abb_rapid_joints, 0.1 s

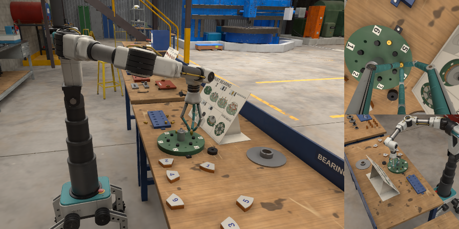R joints 84 51 -100 78 -91 74 -152, 579 -297 882, 0 0 -100, 100 -1 0, 12, tips 0 -12 200, 12 7 199, -10 6 200. Torso joints 417. Base. Camera 124 -1410 1434, 28 89 -37, 96 -29 1
MoveAbsJ [84.3,51.2,-99.9,78.5,-91.4,74.4,-151.8], vmax, fine, tool0;
g_MoveTo 12.2;
Set_thumb [0.0,-11.9,199.6];
Set_index [11.9,7.2,199.1];
Set_middle [-10.0,6.0,199.5];
Set_torso [416.9];
Set_base [0.0,0.0,0.0];

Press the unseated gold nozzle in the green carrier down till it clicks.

MoveAbsJ [84.1,51.2,-99.9,78.3,-91.4,74.3,-151.6], vmax, fine, tool0;
g_MoveTo 4.4;
Set_thumb [0.0,-6.9,199.6];
Set_index [8.9,5.2,199.1];
Set_middle [-6.0,3.0,199.5];
